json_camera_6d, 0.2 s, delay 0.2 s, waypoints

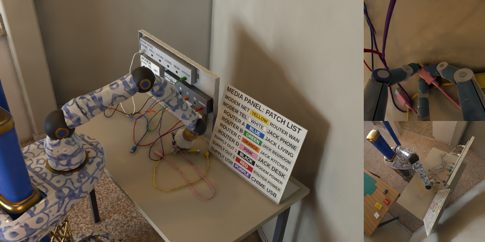R -25 115 1891, -36 36 86, 49 86 -16, 17, tips 0 -19 147, 13 6 144, -14 6 144. Base. Camera 2030, 0 -80 -60
{"arm": {"position": [-0.025, 0.115, 1.891], "rotation": [0.794, -0.365, 0.487, 0.490, 0.857, -0.156], "gripper": 0.017, "thumb": [0.000, -0.019, 0.147], "index": [0.013, 0.006, 0.144], "middle": [-0.014, 0.006, 0.144]}, "base": [0.000, 0.000, 0.000]}

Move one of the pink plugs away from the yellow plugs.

{"arm": {"position": [-0.032, 0.098, 1.817], "rotation": [0.920, -0.239, 0.311, 0.316, 0.922, -0.224], "gripper": 0.001, "thumb": [0.000, -0.019, 0.147], "index": [0.005, 0.005, 0.140], "middle": [-0.005, 0.005, 0.140]}, "base": [0.000, 0.000, 0.000]}
